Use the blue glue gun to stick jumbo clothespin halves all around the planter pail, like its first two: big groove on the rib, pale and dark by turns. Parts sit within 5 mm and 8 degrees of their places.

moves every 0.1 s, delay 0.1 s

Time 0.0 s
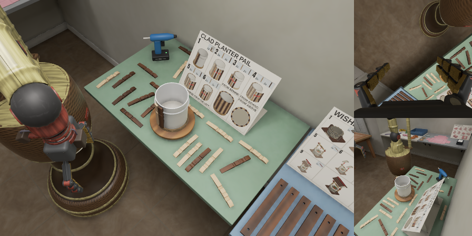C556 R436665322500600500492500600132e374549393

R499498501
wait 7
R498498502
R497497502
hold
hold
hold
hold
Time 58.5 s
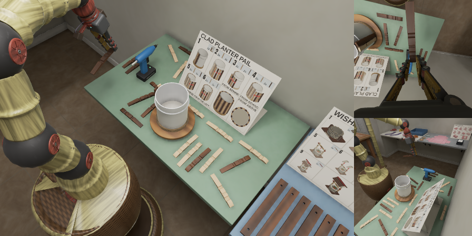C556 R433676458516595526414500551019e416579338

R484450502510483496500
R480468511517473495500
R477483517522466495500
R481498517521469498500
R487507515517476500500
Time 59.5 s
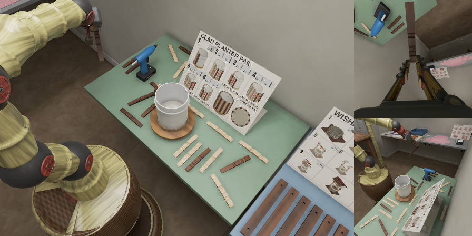C556 R418659469486570570402500480019e414583323

R508559519508490503500
R508561518508490503500
R507560517510491504500
R506554513516492507500
R505547508523494511500
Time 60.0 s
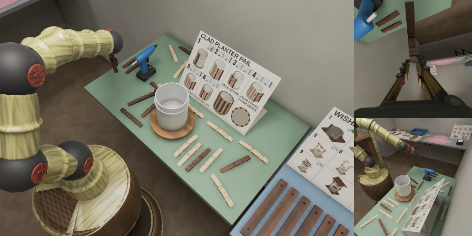C556 R422693481467558574408500460019e419597345

R504537502530497515500
R504528498533500516500e522553541
R505520496528502513500
R505513497520503510500e518530535
R502505497511501505500e511516522
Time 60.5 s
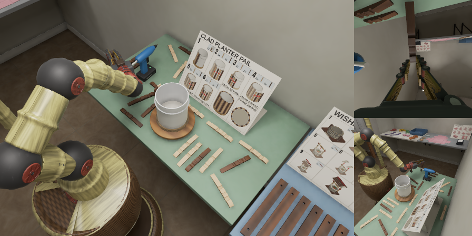C556 R424711483454511588411500454019e428623362

hold
hold
hold
hold
R500499499
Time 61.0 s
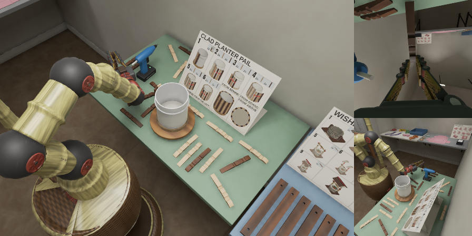C556 R424713483455500589411500455019e431627367

hold
R500499499
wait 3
R501503497
R502507495
R504509491498500500500
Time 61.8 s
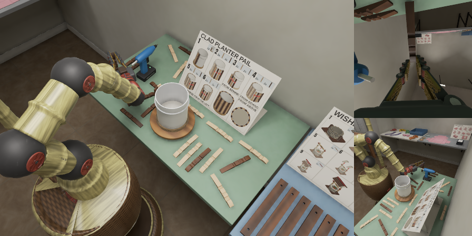C556 R425715483455500589411500455019e431627367

R506506487497501499500
R508506480494500497500
R510507475490500495500
R512509473486500493500
R512511473484500492500
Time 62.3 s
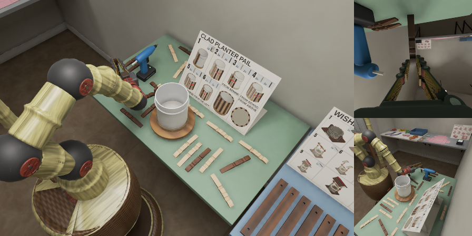C556 R429718474456512589411500455019e432624363

R511512475483500491500
R510515477482500491500
R509517481482500491500
R508518483482499491500
R506518486482499492500
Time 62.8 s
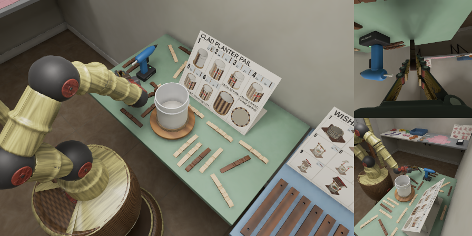C556 R434726463460544580410500455019e428613354

R506516488483500491500
R505516490483500491500
R504515491483500491500
R502514494483500491500
R501513496483500491500
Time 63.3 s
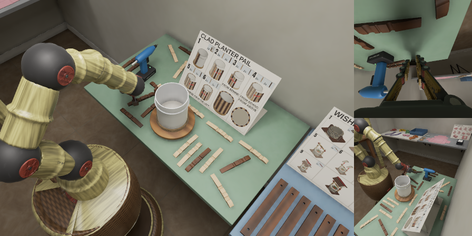C556 R437735458469572562411500455019e427605356

R501511497483500491500
R501511497483500492500
R500509499483500492500
R500508500483500491500
R499506501483500491500
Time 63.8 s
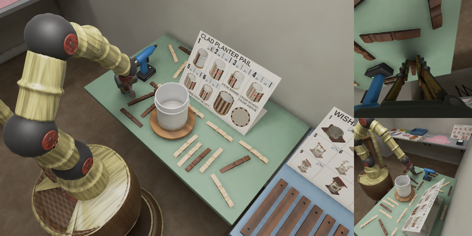C556 R437742457481591537411500455019e429597369

R499506500483500492500
R499505500485500493500
R500504499489500494513
R500501498494500496500
hold
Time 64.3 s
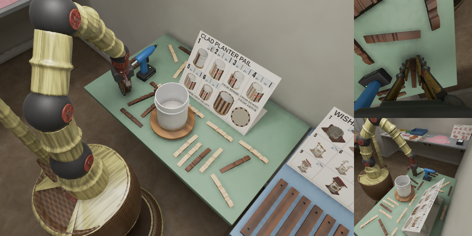C556 R437745458493599514411500455019e428593385

hold
R501498499
hold
hold
Re501498511
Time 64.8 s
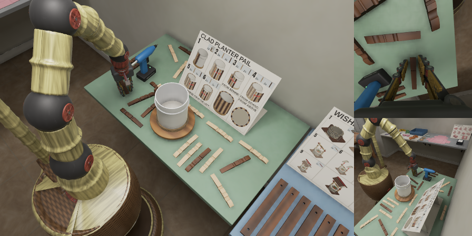C556 R437745458494599513411500455032e428593386

hold
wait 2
R500498499500500500500
hold
R500495498
R500488497
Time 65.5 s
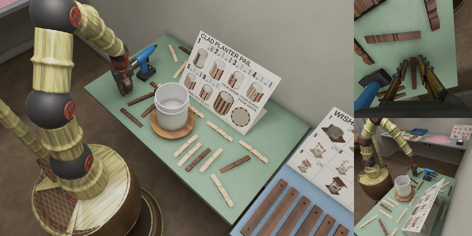C556 R437745458494599513411500455032e428593387

R496479496496499498540
R488470495490496495540
R481468501481492489540
R478471512471487482540
R484477525467486477540
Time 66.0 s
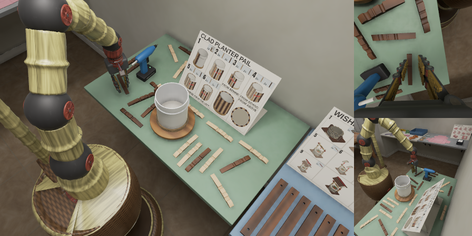C556 R434736456498600504413500452032e423590385

R495481536470487476540
R504483540473488478535
R511483542477489479500
R516485546480490480500
R521486549482491481500
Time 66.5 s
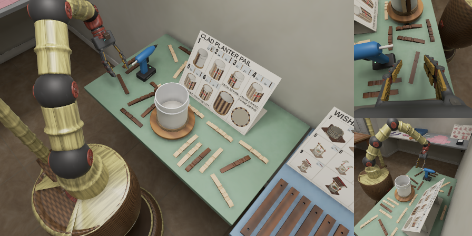C556 R431724475542580456427500431072e410612417

R526489551485492483500
R525491545489493485500
R520493532492494489500
R512495517495496493500
hold
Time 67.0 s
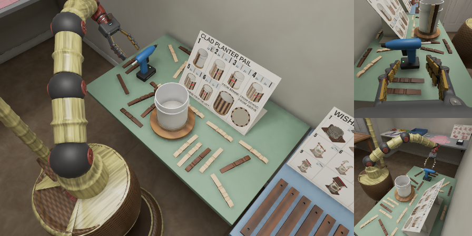C556 R441719498564555446436499423080e406643438

R501498500500499498500
R500498499
hold
R502500497
R506502494
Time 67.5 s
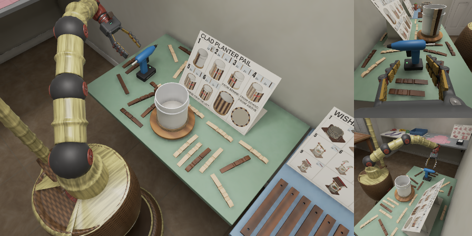C556 R443719501568550446438500422080e406646440

R511505489
R518510484
R523513481
R525515479
R523515480
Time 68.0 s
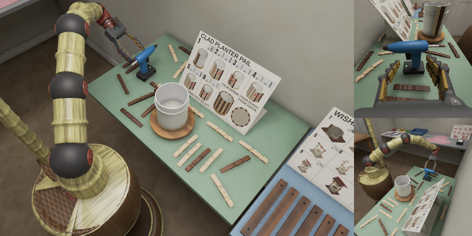C556 R450723496568550446438500422080e410642438

R520513482
R516509486
R511506490
R505502495
R501499498
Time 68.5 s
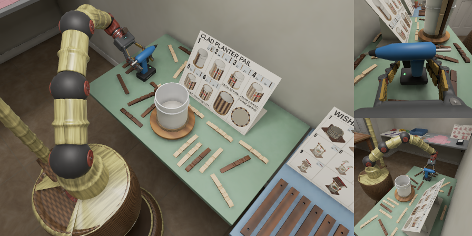C556 R460730488568550446438500422080e415639436

R500498498500499500482
hold
hold
hold
hold
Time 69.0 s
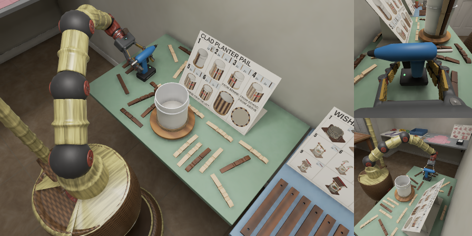C556 R460731488568550447438500421080e415638436

hold
hold
hold
R500498499500500500491
hold
hold
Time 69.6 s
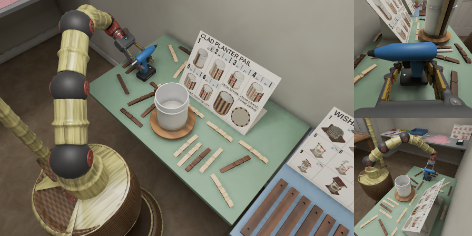C556 R460731488568550447438500421062e415638436

R500498498
R500498498501500500500
R500498498501500500497
hold
hold
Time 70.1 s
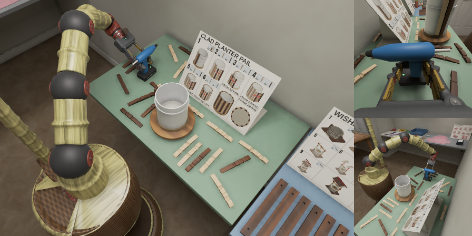C556 R460731488568550447438500421051e415638436

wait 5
R500493498
R500489497
R498482491500502500500
R496480481499505500500
R495483476499506500500
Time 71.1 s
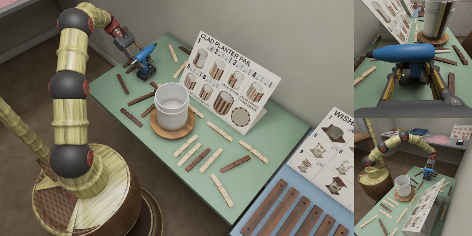C556 R460726485567550445437499422051e415635434

R497491484
hold
hold
R500498498
hold
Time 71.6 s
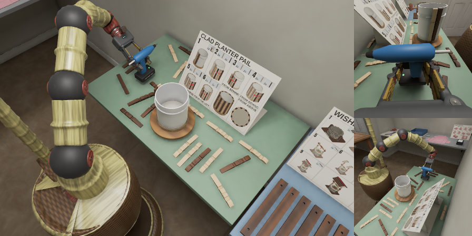C556 R459724481564550442434499425051e415631432

hold
R497495486500503501500
R493493471499507502500
R490491457498510502500
R488489450498512502500
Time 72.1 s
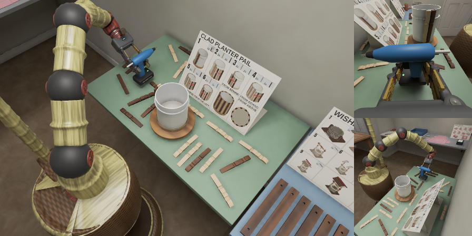C556 R458723475561550439430497428051e416628430

R488489447498513502500
R488489447498513502500
R487490447498513503500
R487490447498513503500
R487489447498514503500
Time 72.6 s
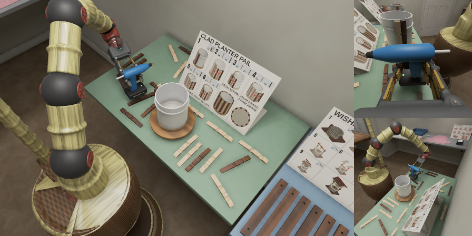C556 R451718446543550425416492446051e418615419

R487489447498514503500
R487489447498514503500
R487490447498513503500
R488490449499513503500
R489490453499512503500
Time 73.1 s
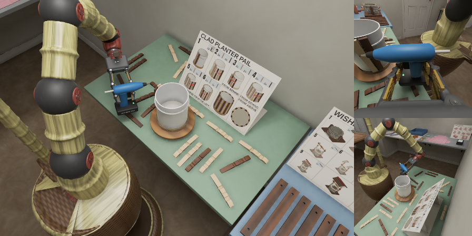C556 R445715421524550417407487465051e422604406

R492491464499509503500
R494494477499506502500
R497497489
R499498495
hold
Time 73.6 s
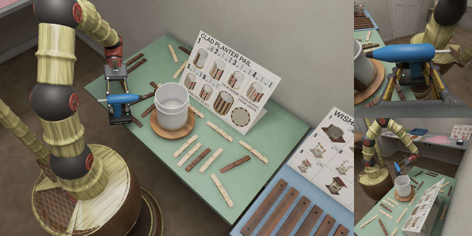C556 R441712405511549414404483478051e424598397

hold
R503499498
R507500498500501500500
R511501498
R513501498
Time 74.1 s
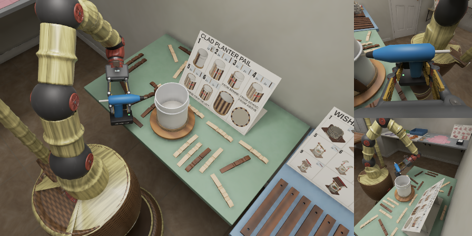C556 R443713405510549413404483479051e425598398

R512501498
R509500498
hold
hold
R500498498500500500497
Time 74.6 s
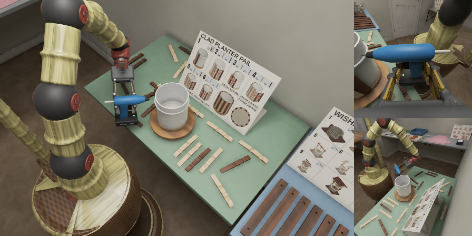C556 R447714405510549413404483479051e428599398

hold
hold
hold
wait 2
R500498499
R500501499
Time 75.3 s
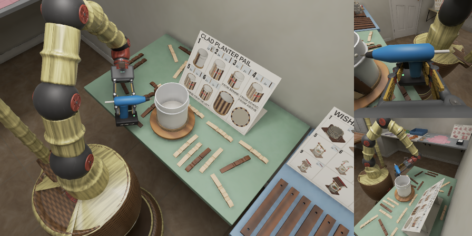C556 R447714405510549413404483479049e428599398

R500505499
R500507499
R500508499
R500509499
R500509499
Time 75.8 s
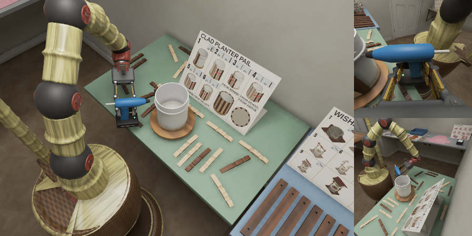C556 R447718405510549413404483479049e429601400

R500507499
R500506499500500500504
hold
hold
R500498498
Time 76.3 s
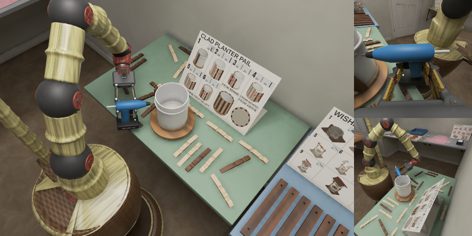C556 R447722405510549413404483479050e429604403

hold
hold
hold
R496495499
R492492499
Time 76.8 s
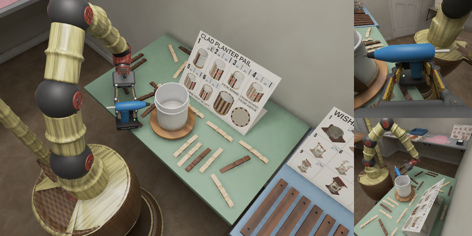C556 R447722405510549413404483479054e429603403

R489489504501498500500
R490489513501495499500
R497493532501492498500
R505499549500489497500
R512503560501486497500
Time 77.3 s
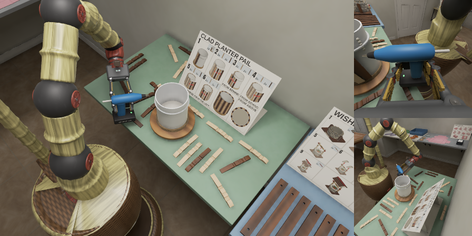C556 R444718414518550415406485471054e424603404

R514505563501485496500
R515505563502484496500
R515505564503484497500
R515504564503484497500
R515505565503484497500
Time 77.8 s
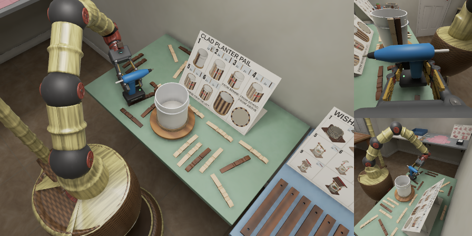C556 R450721445540549423415490449054e419616419

R515505564503484496500
R514505564503484497500
R513506558503485497500
R512508549503487497500
R508510532503490498500
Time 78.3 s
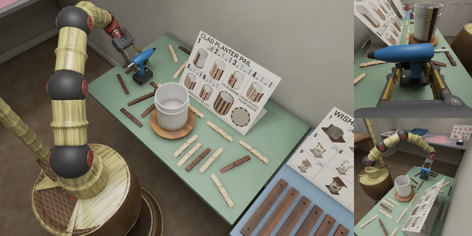C556 R458726481563549440432497427054e416632432

R505512517
R502510505501497500500
R501507500501498500526
hold
R501501499
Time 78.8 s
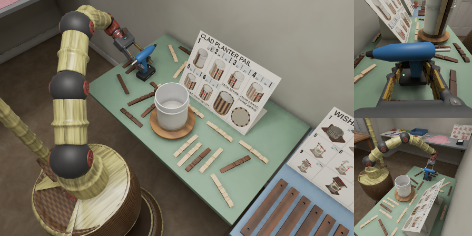C556 R459731488568550446438500422054e415639436

hold
hold
R500499498
hold
hold
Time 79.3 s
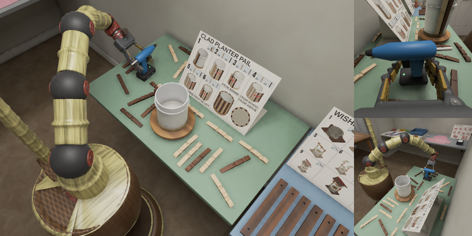C556 R460731488568550446438500422076e415640436

hold
hold
R496496501
R492492505
R484487511
R478484516
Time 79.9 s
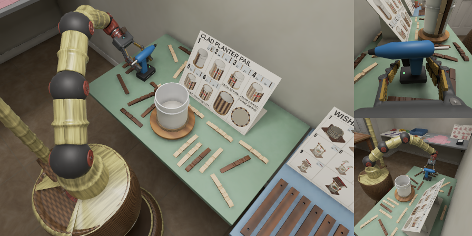C556 R457730490568550446438500422080e414640436

R471480519500501500500
R468479516501501502460
R467484501505503506460
R467490482509505509460
R469497464512507513500
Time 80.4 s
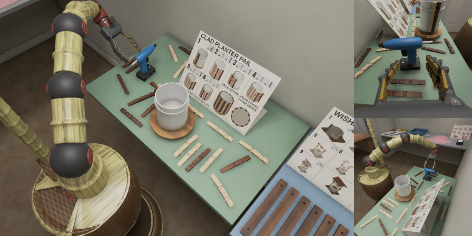C556 R442722496564556447436500423080e407642437

R471503454514509516460
R475507451517511518464
R478508452520512520500
R481508454522513521500
R486508458525514521500
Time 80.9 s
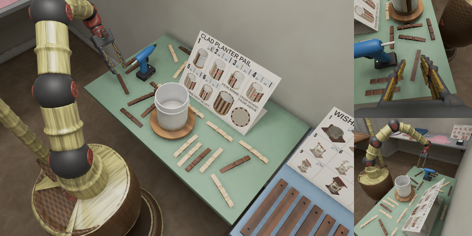C556 R428725473536584460424501435042e409612416

R490509463527515521500
R500509473526514519500
R511508488522511515500
R520511503515507509500
R524516513
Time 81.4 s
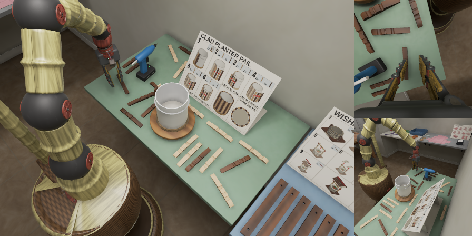C556 R428730461502600497411500453036e419592386

R518518512501501501500
R509515506
R502508499501500500500
R500502497
hold
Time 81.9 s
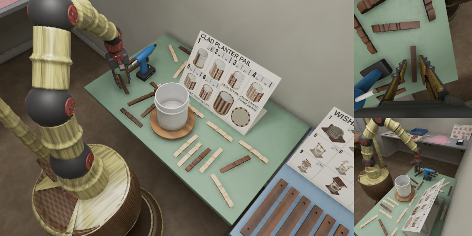C556 R434738465500600500411500455036e424595391

hold
hold
hold
R500502498500500500496
R500507498
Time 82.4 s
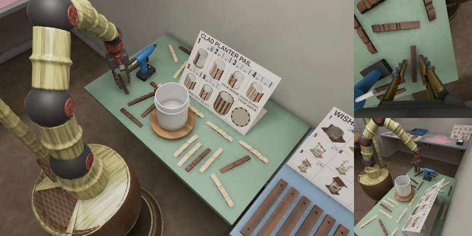C556 R434738465500600500411500455036e424595391

R500511499
R500512499
R499509499
R499506498
hold
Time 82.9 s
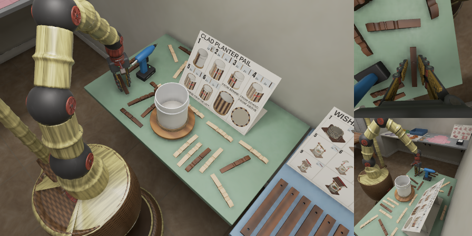C556 R434744465500600499411500455032e424598394

hold
hold
R501498499500500500483
hold
hold
hold
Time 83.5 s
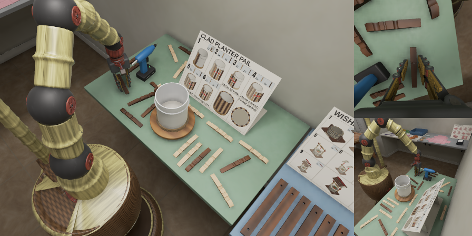C556 R434745465500600500411500455032e424598395

hold
hold
hold
hold
R500493499
R500486496499499499500
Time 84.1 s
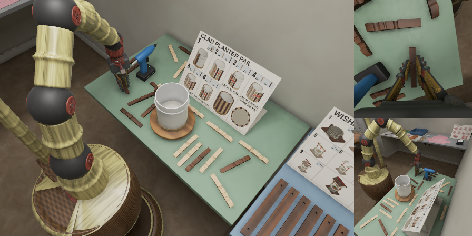C556 R434745465500600500411500455018e424598395

R501478487495495497500
R502475476489491494500
R502476463483485489500
R503480452478481484500
R504482446477479480500
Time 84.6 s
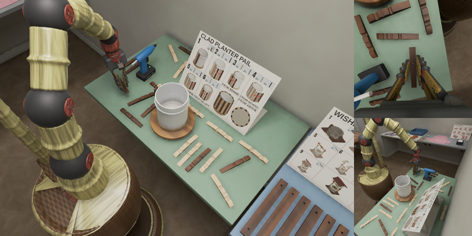C556 R434736456509599487417500444018e421594390

R505481446478478478500
R507481447479477477500
R510481451481478475500
R517482459483478473500
R525481468485478472500
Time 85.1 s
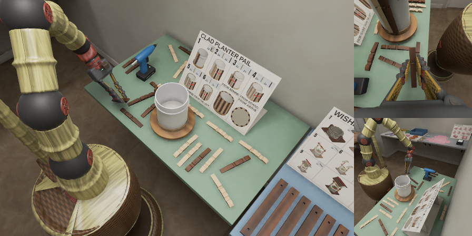C556 R437727429554577466446501416018e409593386

R531482476487478471500
R534482480490477470500
R535482481493477469500
R535482482496477470500
R534484485498480474500
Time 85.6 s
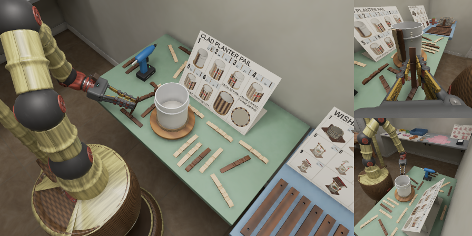C556 R453718417594532484483500401018e400599390

R532487489499484479500
R525492493500490487500
R517496496501495493500
R508498498
hold
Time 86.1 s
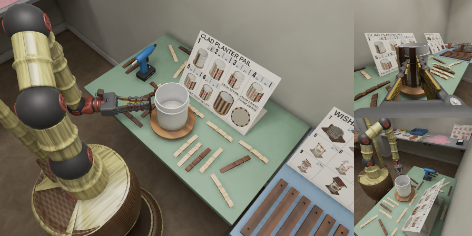C556 R467713412600501507507500400018e401608398

hold
hold
R501499498
R503500498
R504500498
